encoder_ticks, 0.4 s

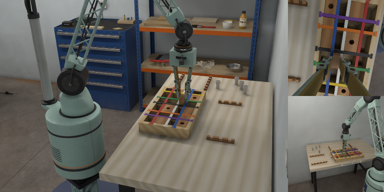R joints 46 19 127 0 34 109, 418 -399 945, 0 0 -100, -43 90 0, 25. Torso joints 21. Base. Camera -787 -1360 1682, 62 65 -44, 71 -71 -4
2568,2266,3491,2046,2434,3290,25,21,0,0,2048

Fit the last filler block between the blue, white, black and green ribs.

2568,2275,3497,2045,2418,3291,1,21,0,0,2048
